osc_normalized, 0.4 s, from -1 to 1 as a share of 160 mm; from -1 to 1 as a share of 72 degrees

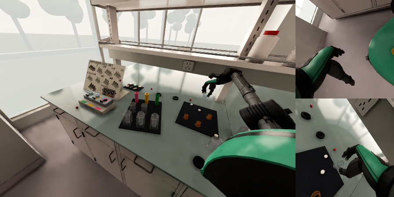R 426 -785 993, 0 0 -100, 89 -46 0, 35, tips 15 22 124, 24 72 125, 6 71 125, -10 42 56, -22 41 51. L 131 312 420, -13 16 -98, -99 7 14, 96, tips 15 12 123, 21 -106 124, 4 -106 125, -13 -107 122, -28 -104 102. Base. Head -32 28. Camera 120 -51 1344, 70 -47 -54, -53 -85 5

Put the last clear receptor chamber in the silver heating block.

[0.000, 0.000, 0.000, 0.000, 0.000, 0.000, 0.58, 0.000, 0.000, 0.000, 0.000, 0.000, 0.000, 0.000, 0.000, 0.000, 0.000, 0.000, 0.000, 0.000, 0.000, 0.000, 0.000, 0.000, 0.000, 0.000, 0.000, 0.000, -1.00, 0.000, 0.000, 0.000, 0.000, 0.000, 0.000, 0.000, 0.000, 0.000, 0.000, 0.000, 0.000, 0.000, 0.000, 0.000, 0.220, 0.382, -0.030, 0.000, 0.000]
